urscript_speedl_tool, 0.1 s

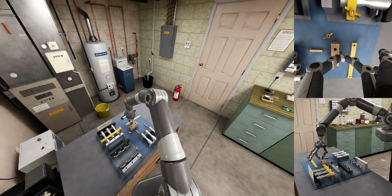R -172 829 670, -6 100 7, -69 -9 72, 9, tips 0 -19 175, 30 110 168, 0 14 177, -30 110 168. Base. Camera 924, 0 61 79, 100 0 0

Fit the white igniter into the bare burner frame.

speedl(in_tool([0.015, -0.002, -0.180, 0.00, 0.00, 0.00]), a=5)
rq_move(255)
set_thumb([0.000, 0.000, 0.000])
set_index([0.000, -0.058, 0.029])
set_middle([0.000, 0.000, 0.000])
set_ring([0.000, -0.059, 0.029])
set_base([0.000, 0.000, 0.00])
